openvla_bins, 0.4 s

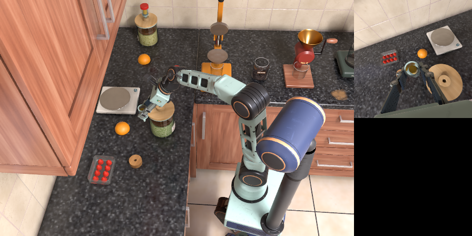R -145 -33 1553, -53 46 71, 15 -78 61, 38. Base. Camera 1445, -4 -62 -78

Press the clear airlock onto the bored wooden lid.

165 76 140 129 148 151 54 128 128 128
